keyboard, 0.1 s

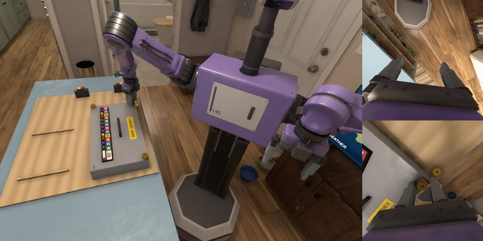R -215 651 885, 0 100 0, 32 0 95, 40. L 331 428 327, 0 100 0, 89 0 -46, 94. Base. Camera 1562, 6 66 75, 100 -9 0

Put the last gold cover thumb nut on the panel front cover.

R> r14 q1
